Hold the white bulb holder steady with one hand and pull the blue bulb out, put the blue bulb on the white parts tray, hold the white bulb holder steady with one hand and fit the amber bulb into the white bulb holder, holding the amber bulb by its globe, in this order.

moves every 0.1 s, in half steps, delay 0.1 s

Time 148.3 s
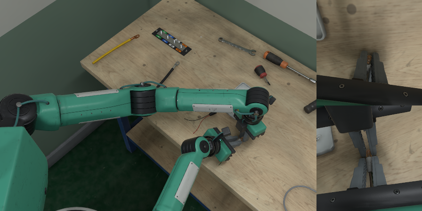C557 R546805409571558541550500413011e465760303 L552805410491599495549500413009e465763427

L485500488
L487500488497500506500
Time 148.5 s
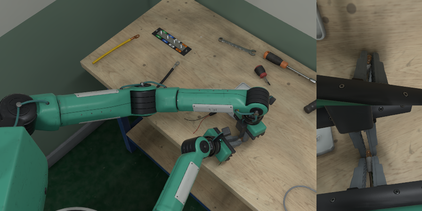C557 R546805409571558541550500413011e465760303 L551805410490599494549500413009e465763427

hold
hold
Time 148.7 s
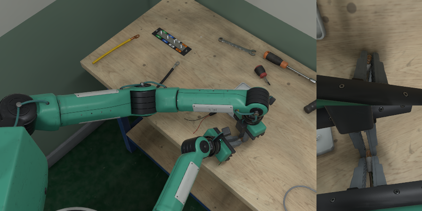C557 R546805409571558540550500413011e465760303 L551805410490599494550500413009e465763427

L497498495498502502500
L504498501500502498500
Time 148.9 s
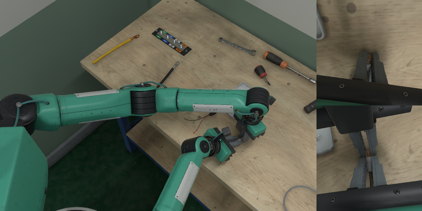C557 R546805408571558540550500413011e465760303 L551805410490599494549500413009e465763427

L508498503
L506498503502500498500
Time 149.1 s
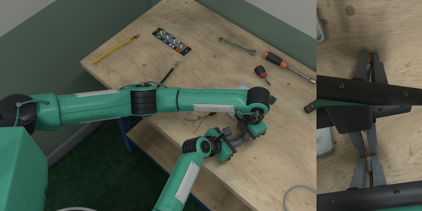C557 R547805409571557541550500413011e465760303 L553805410491599494549500413009e465763427

L502498500503500496500
hold
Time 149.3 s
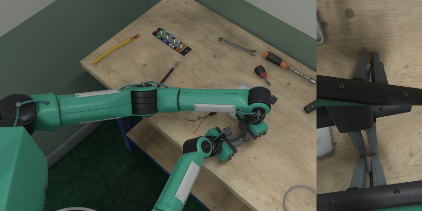C557 R547805409572556541550500413011e465760304 L553805410491599495549500413009e466762426

hold
L500498500500500500520
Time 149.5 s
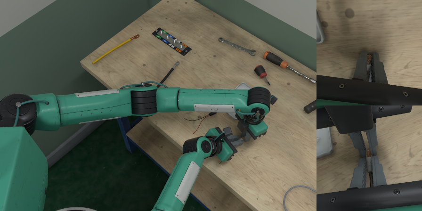C557 R547805409572556541550500413011e465760304 L553805410492600495549500413009e466762427

hold
hold
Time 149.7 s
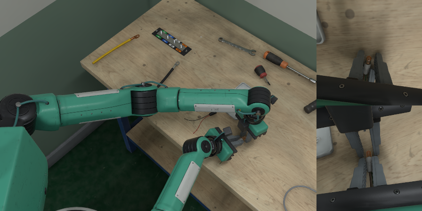C557 R547805409572556541550500413011e465760304 L553805411491599495549500413028e466762426

hold
R496496497500500500517 L496492499500500498500
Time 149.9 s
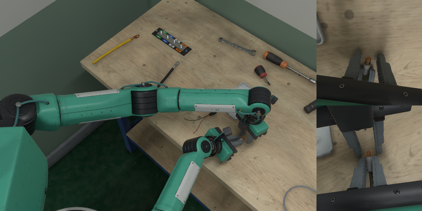C557 R547805409572556541550500413011e465760304 L554805410491599495549500413029e466762426

L501472504503500494500
R496494497500500500515 L507452511506502489500
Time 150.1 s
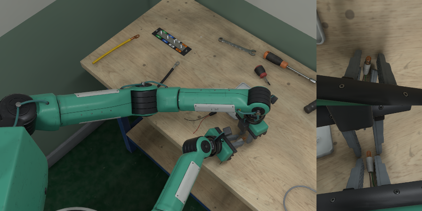C557 R547805409572556541550500413020e465760304 L554805411492600495549500413029e466762426

R487478490e510484485 L507450519509506479500
R476458481502500500506e523470463 L505464525510508471503
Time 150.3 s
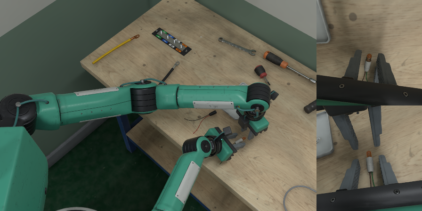C557 R547804409572557541550500413035e465760304 L555799412497600498548499412029e465761428

R473448460e530468440 L503474525513510467500
R472448442500500500506e530474425 L503474525513510465506
